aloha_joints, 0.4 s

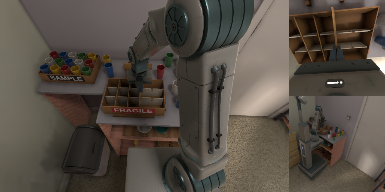R joints -22 20 3 120 -2 40 28, 445 171 114, 1 0 -100, -4 -100 0, 3. Torso joints 483. Base. Head 0 54. Camera -4 150 685, 58 0 -81, 0 -100 0
[-0.380, 0.344, 0.045, 2.091, -0.028, 0.699, 0.480, 0.02, 0.483, 0.000, 0.000, 0.000, 0.000, 0.950]

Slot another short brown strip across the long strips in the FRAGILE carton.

[-0.385, 0.434, 0.040, 2.117, -0.034, 0.583, 0.487, 0.00, 0.483, 0.000, 0.000, 0.000, 0.000, 0.950]
